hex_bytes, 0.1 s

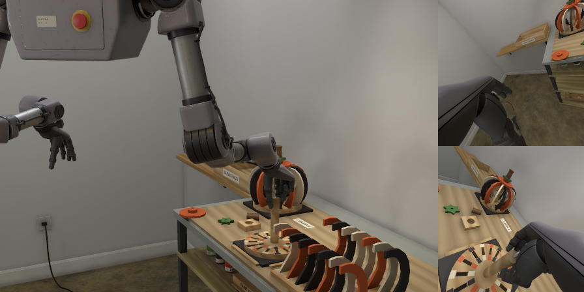R 168 527 1605, 0 100 0, 56 0 83, 33, tips 15 23 125, 23 71 125, 5 70 125, -11 40 65, -27 37 59. L -526 438 1773, 0 100 0, -29 0 -96, 96, tips 15 12 123, 26 -105 124, 5 -106 125, -16 -106 122, -40 -102 103. Base. Camera 697, 0 21 98, 100 0 0

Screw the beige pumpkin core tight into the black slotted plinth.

7F780D7F27F980E59BA69800800800800800800800800800800800800800800800800800800800800800000800800800800800800800800800800800800800800800800800800
